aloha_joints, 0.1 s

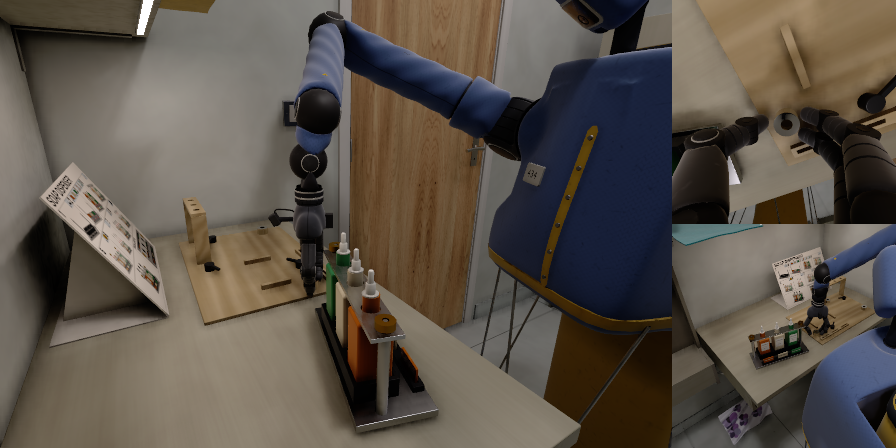R joints 121 29 -124 123 -60 12 -80, 628 -111 31, 1 0 -100, -17 -98 0, 40, tips 0 -32 177, 15 31 178, -15 31 178. Torso joints 556. Base. Camera 701 615 401, -17 -93 -31, -98 18 0
[2.115, 0.504, -2.171, 2.155, -1.054, 0.217, -1.401, 0.26, 0.000, -0.032, 0.177, 0.015, 0.031, 0.178, -0.015, 0.031, 0.178, 0.556, 0.000, 0.000, 0.000]

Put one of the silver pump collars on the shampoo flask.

[2.115, 0.505, -2.172, 2.156, -1.054, 0.217, -1.401, 0.26, 0.000, -0.030, 0.177, 0.015, 0.029, 0.178, -0.015, 0.029, 0.178, 0.556, 0.000, 0.000, 0.000]
